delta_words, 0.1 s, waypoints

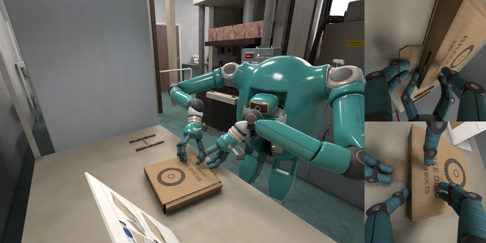R 21 407 612, -14 72 -68, -77 -51 -38, 60, tips 0 -42 146, 12 34 146, -12 36 146. L 77 406 584, -67 74 1, -61 -55 -58, 64, tips 0 42 146, 12 -37 145, -12 -41 147. Base. Camera 447, -1 37 93, 100 3 0

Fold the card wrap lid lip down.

R left 7 down 9 near 2 tipaway 1 tipright 2 close 15t500511499i500500500m500499501 L right 2 down 16 ccw 1 tipright 1 open 21t500500500i500458494m500500500 B499500500
